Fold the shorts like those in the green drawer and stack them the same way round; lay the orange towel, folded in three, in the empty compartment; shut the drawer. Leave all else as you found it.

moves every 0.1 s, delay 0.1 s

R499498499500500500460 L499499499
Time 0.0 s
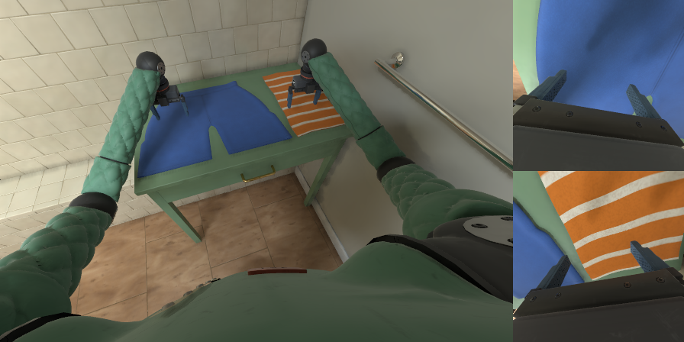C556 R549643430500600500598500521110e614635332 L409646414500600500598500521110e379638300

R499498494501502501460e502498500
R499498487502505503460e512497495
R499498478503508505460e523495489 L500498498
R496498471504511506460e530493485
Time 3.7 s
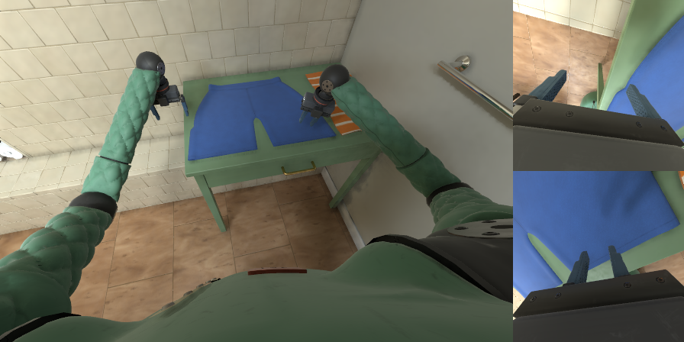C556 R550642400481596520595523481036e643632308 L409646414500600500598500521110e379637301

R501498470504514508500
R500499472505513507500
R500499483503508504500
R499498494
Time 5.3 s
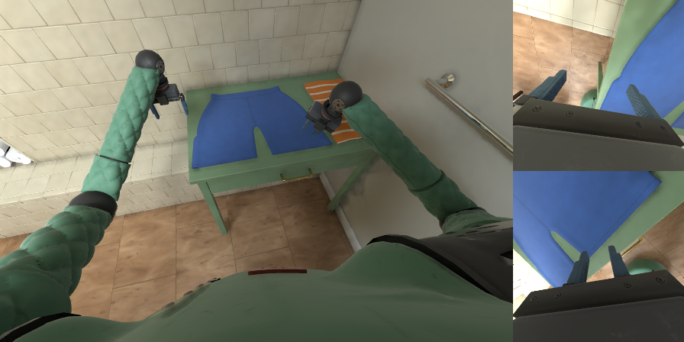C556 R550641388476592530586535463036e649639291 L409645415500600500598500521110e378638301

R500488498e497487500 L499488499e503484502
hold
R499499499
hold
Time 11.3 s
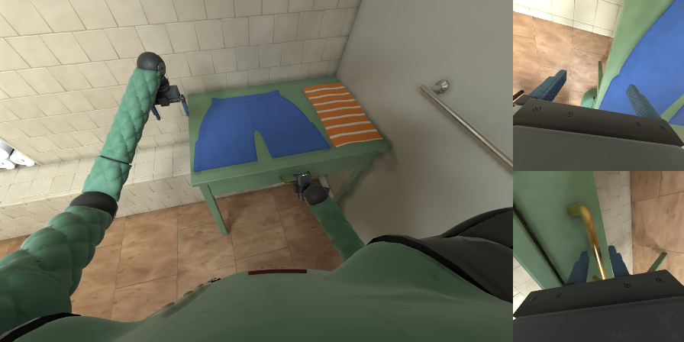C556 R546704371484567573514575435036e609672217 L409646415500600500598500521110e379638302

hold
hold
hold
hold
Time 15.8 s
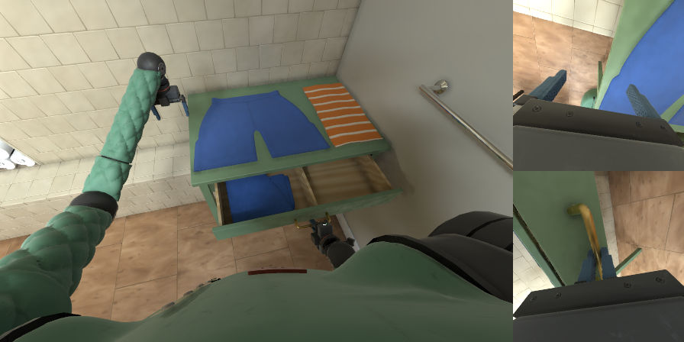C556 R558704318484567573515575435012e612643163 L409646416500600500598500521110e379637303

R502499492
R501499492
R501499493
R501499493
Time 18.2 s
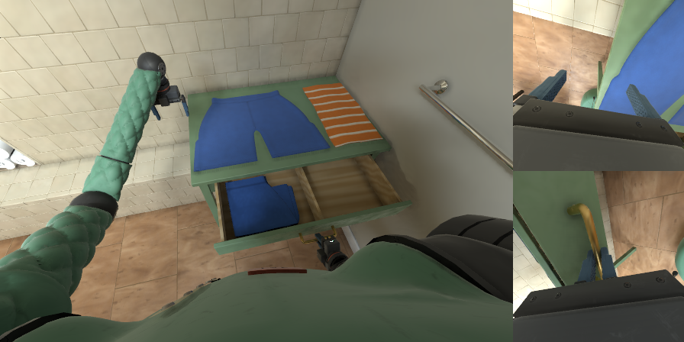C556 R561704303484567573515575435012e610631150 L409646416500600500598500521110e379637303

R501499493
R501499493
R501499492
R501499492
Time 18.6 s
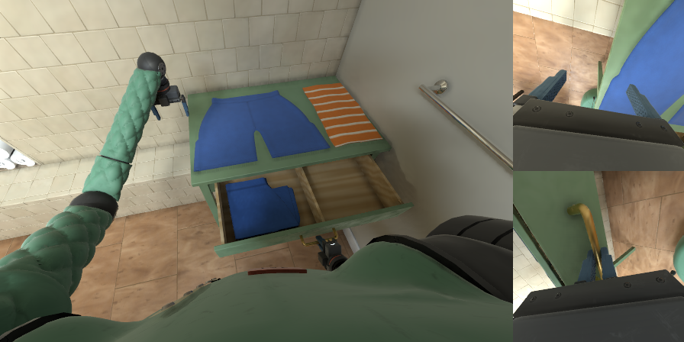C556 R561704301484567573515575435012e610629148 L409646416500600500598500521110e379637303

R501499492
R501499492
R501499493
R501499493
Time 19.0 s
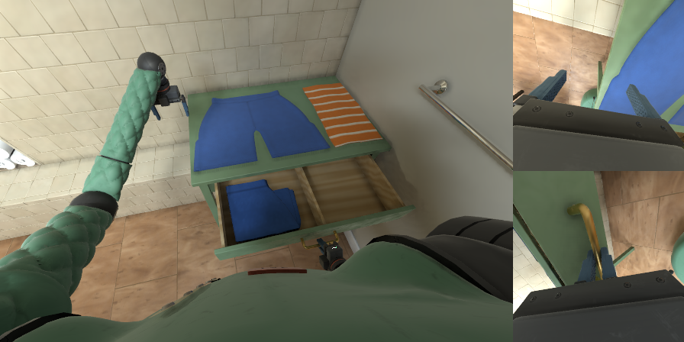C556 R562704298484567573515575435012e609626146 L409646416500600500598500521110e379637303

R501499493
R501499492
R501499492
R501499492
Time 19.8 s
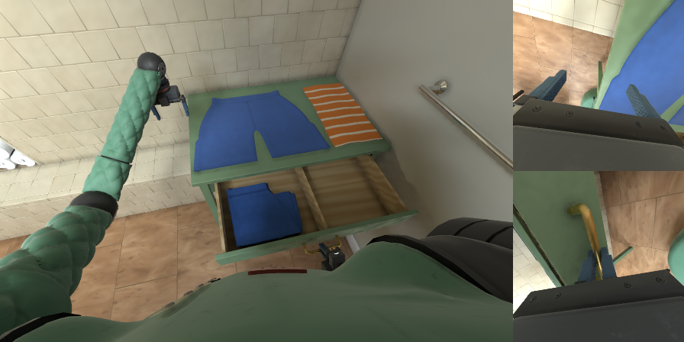C556 R563704294484567573515575435012e609622143 L409646416500600500598500521110e379637303

R501499492
R501499493
R501499493
R501499493
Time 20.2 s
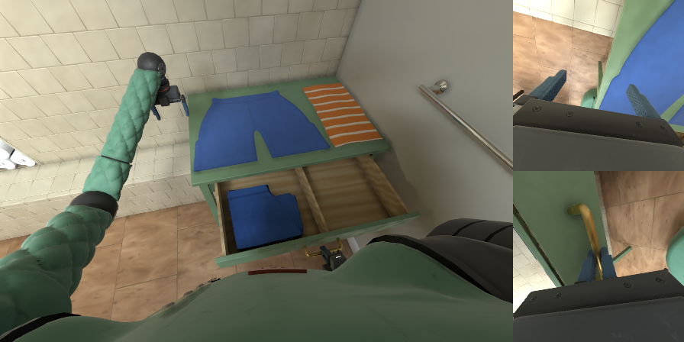C556 R564704291484567573515575435012e608619140 L409646416500600500598500521110e379637303

R501499492
R501499492
R501499492
R501499492
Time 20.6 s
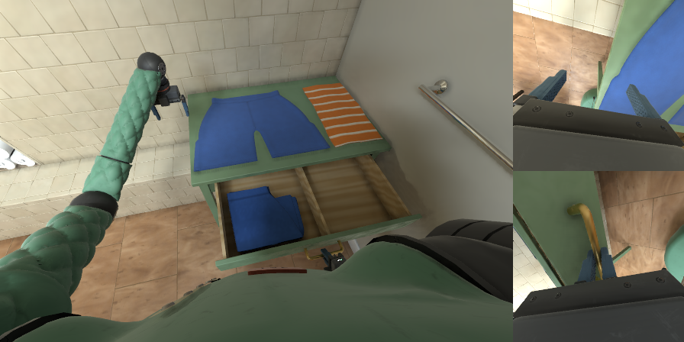C556 R564704289484567573515575435012e608617139 L409646416500600500598500521110e379637303

hold
R500499497
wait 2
R500499498500500500524
hold
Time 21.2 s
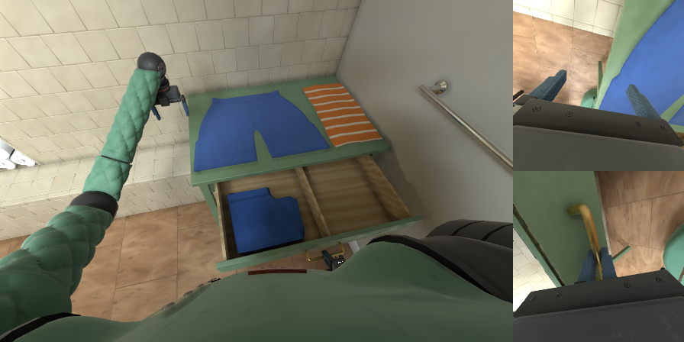C556 R565704288484567573515575435012e608616138 L409646416500600500598500521110e379637303

hold
hold
hold
hold
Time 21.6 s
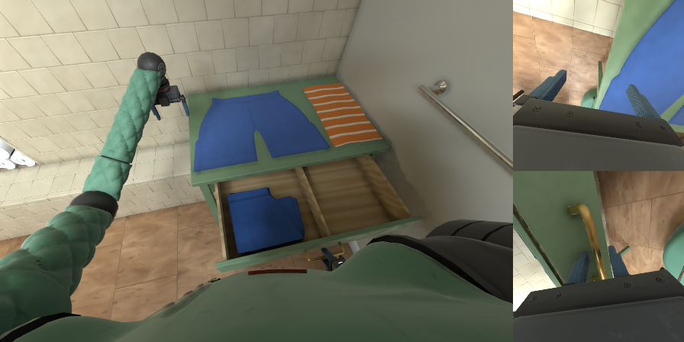C556 R565704287484567573515574435036e608615138 L409646416500600500598500521110e379637303

R500498499
R501496496
R502493493
R502492491
R501492491e473495486
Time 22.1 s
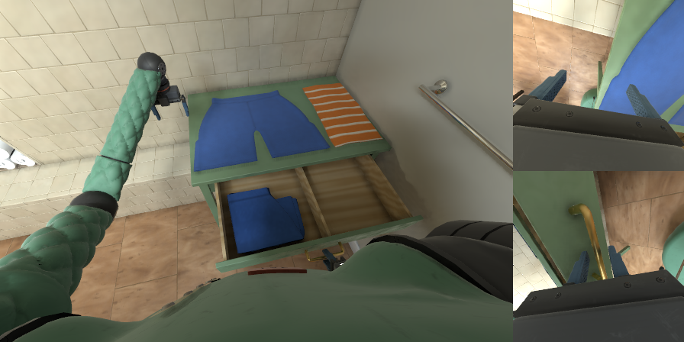C556 R565702286484567573515574435036e608614137 L409646416500600500598500521110e379637303

R501493493e453499481
R501495495e467501489
Re488502497
hold
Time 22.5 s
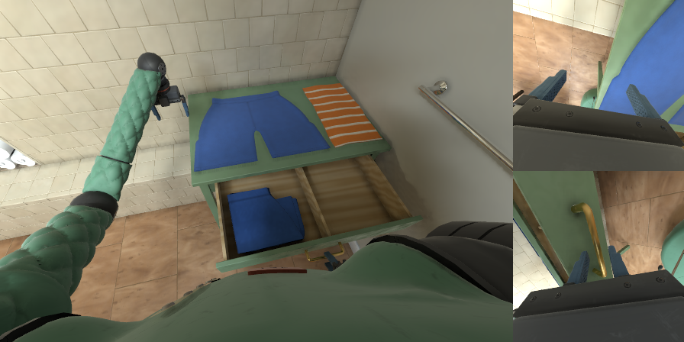C556 R566700283484567573515574435036e596611131 L409646416500600500598500521110e380637304

hold
hold
hold
hold
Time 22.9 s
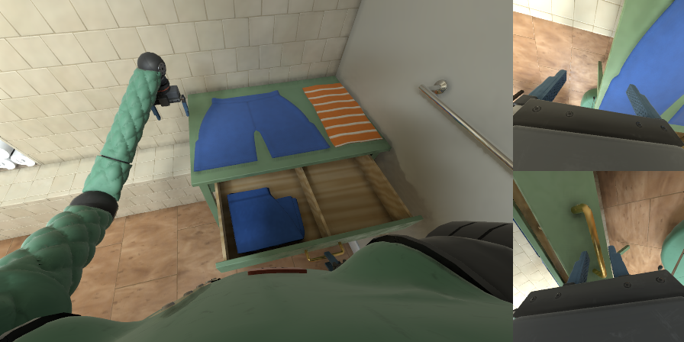C556 R565700283484567573515574435036e595611131 L409646416500600500598500521110e379637303

R501500500
hold
hold
R500499499
hold
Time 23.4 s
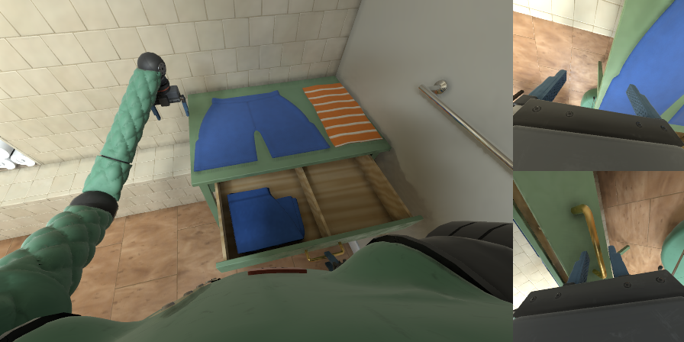C556 R566700284484567573515574435036e596612131 L409646416500600500598500521110e379637303

R500495499e500498501 L500495499e501495501
R500488499e500491501 L500487499e501488501
R501480499e500483501 L500479499e501480502
R501474499e500479500 L501473499e501476502
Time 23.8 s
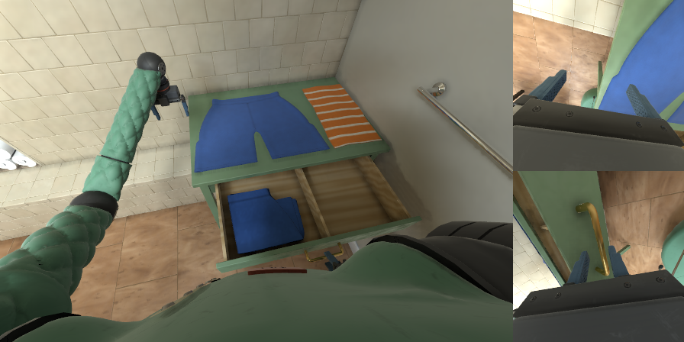C556 R566700283484567573515574435036e596611131 L409646416500600500598500521110e379637303

R500472499e500478500 L501471499e500475503
R500475500e499480501 L501474499e500477502
R500478500e499482501 L500477499e501478501
R500482500e500484502 L500482499e501480500
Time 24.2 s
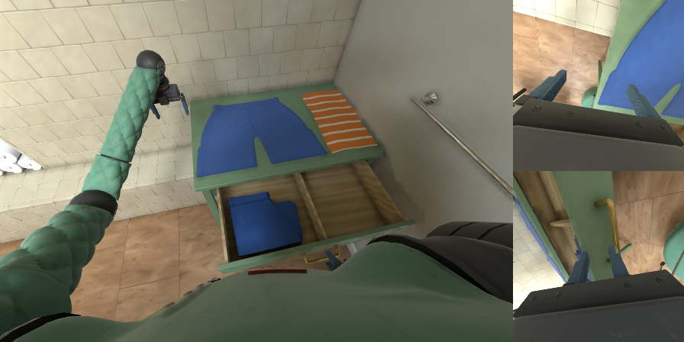C556 R566699284484567573515574435036e596612130 L409645416500600500598500521110e379638304

R500490499e500490503 L500490499e501486499
hold
R501500499 L501499499
hold
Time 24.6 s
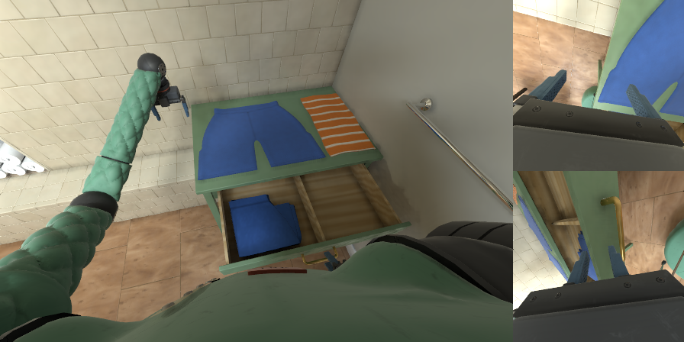C556 R566701284484567573515574435036e596612131 L409647416500600500598500521110e379638303

hold
R502489504504501501500e492501498
R504479511508501502500e486502497
R503474519511500503500e496506502
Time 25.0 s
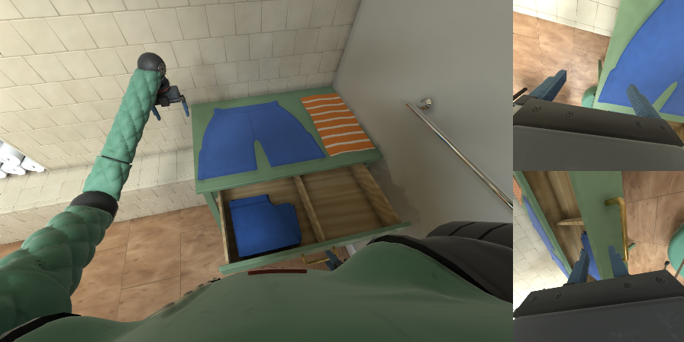C556 R566698285484564575514577438036e594611130 L409646416500600500598500521110e379637303

R501473525513500503500e507511508
R497480532509500502500e502524514
R494488537e491538520
R489493541e482548526
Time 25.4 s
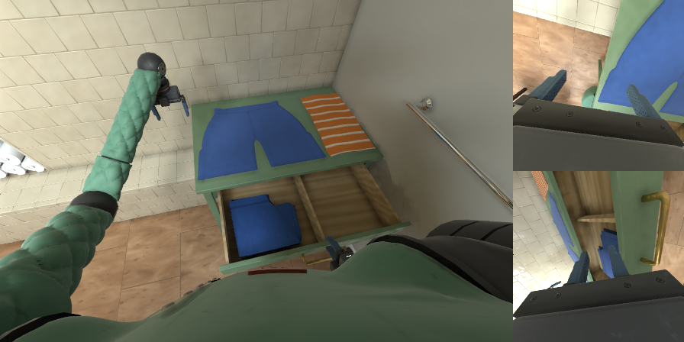C556 R566689297482552583511585449036e594616133 L409646416500600500598500521110e379638303

R486495543e478551530
R484495541
R484495537499499499500
R485496530498495496500
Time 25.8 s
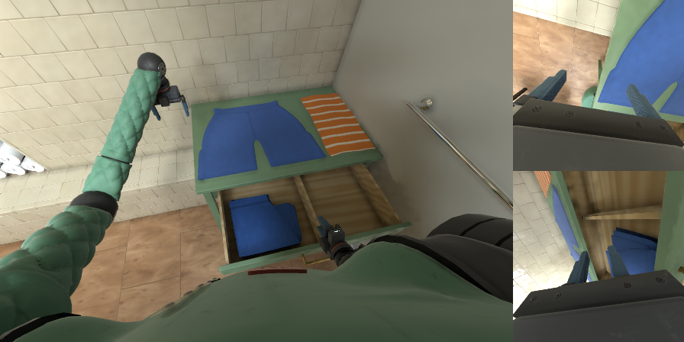C556 R559687317482553583512585449036e585640147 L409646416500600500598500521110e380637303

R486495526498491492500
R487495524497489490500
R487496523497489489500
R486496522498488489500e525526542
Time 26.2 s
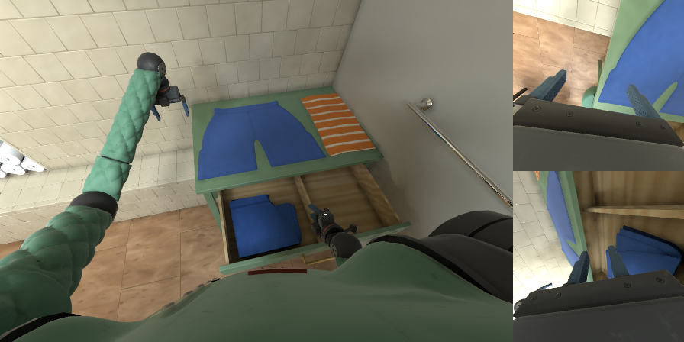C556 R553685327478558579528581448036e589649158 L409646416500600500598500521110e379637303

R485495521498488489500e527524544
R485495520497488489500e525522546
R486495518497489489500e522520546
R485495516497488489500
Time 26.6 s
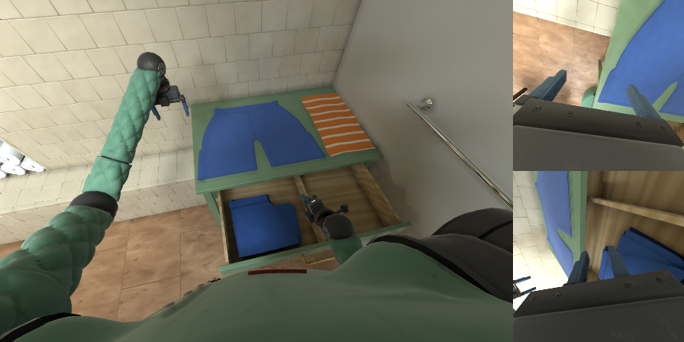C556 R546684336475565572550572452036e599658174 L409646416500600500598500521110e379638302

R485496514497488489500
R485495512498489489500
R485495510498489490500
R485495507497488490500
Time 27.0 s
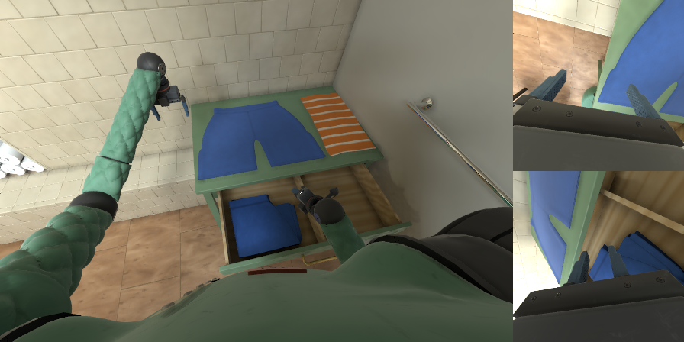C556 R540682342475571565568561460036e607664192 L409646416500600500598500521110e379637302

R486495506497488489500
R488496503498490491500
R490497500498493494500
R494498499499496497500
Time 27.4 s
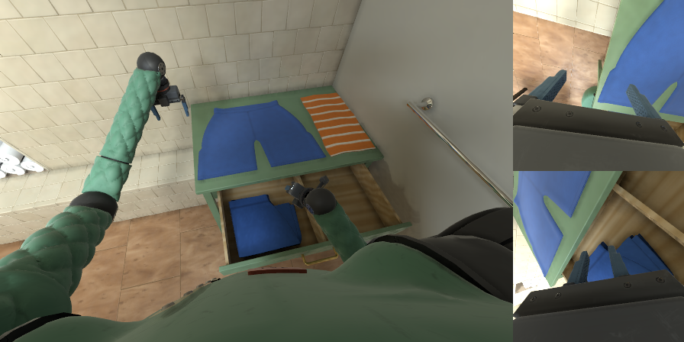C556 R534681344476577559582549470036e613667207 L409646415500600500598500521110e379637302

hold
hold
hold
hold
hold
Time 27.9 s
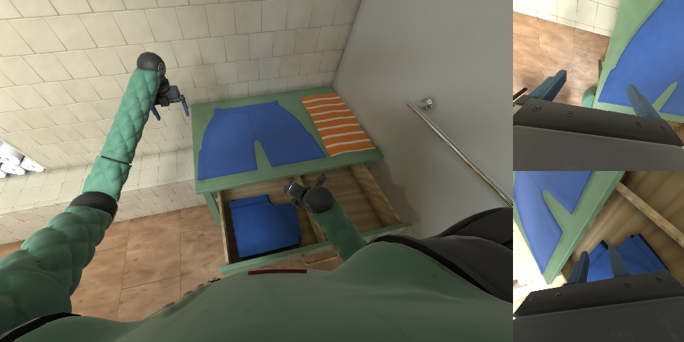C556 R533681344476578558583547472036e614668210 L409646415500600500598500521110e379638302

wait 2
R499498499 L499498498
R497498499 L497498497 B500500499
R496499499 L494498495500499500500 B501500497
R494499498500499499500 L492499494 B501500494
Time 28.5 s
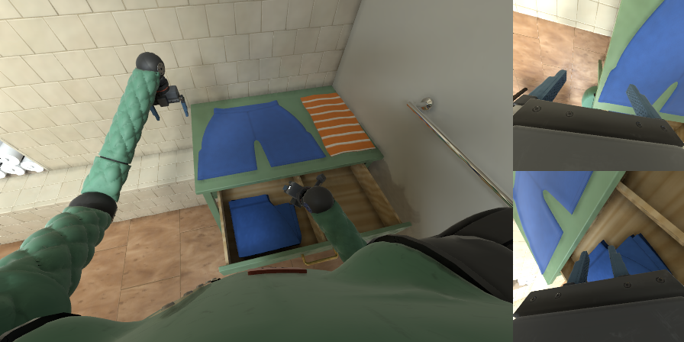C556 R532681344476578558583547472036e614668210 L408646415500600500598500522110e379638301

R493499499500498499500 L489499493500498500500e492498496 B501499492
R491499499500498500500 L487498491500498500500e488497494 B502499491
R490499499500498501500 L484498489500498500500e487498492 B503499490
R488499498500497500500 L482499487500498500500e487499490 B503498488
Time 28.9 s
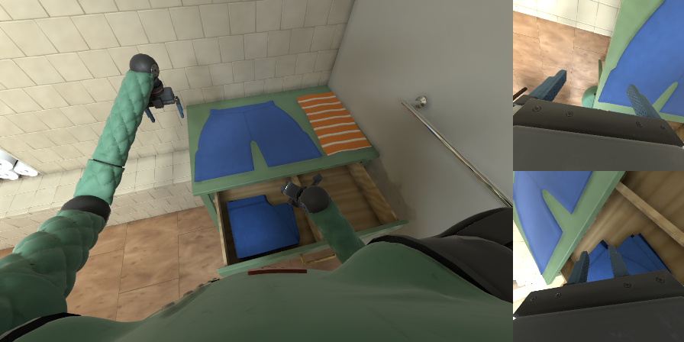C556 R529681344474578557584547474036e612669212 L402646411500600500597500525110e373638298

R486498498500497500500 L479498486500497500500e486499488 B503498486
R485498498500497500500 L478498484500497500500e484499487 B503498484
R484499498500497500500 L477499482500497500500e484500485 B503498483
R482499497500496500500 L474498480500496500500e482499483 B503497482
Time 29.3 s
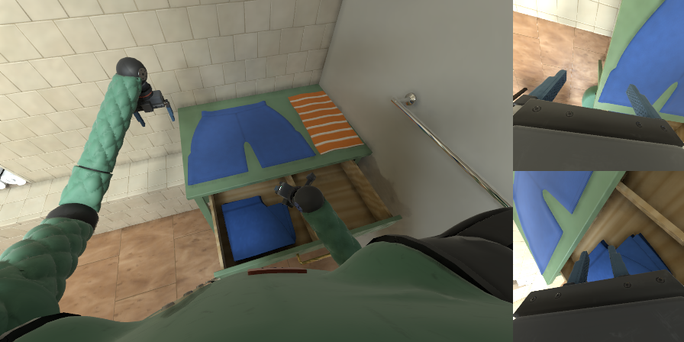C556 R523681344472578556585547477036e610671215 L394646406500600500596500528110e368638292

R481499497500496500500 L473498479500496500500e482499482 B504497481
R481499497500496500500 L472499478500496500500e482499480 B505497479
R480499497500496501500 L472499477500496500500e483499479 B504497479
R479499496500495501500 L471498475500495500500e482499477 B504497478
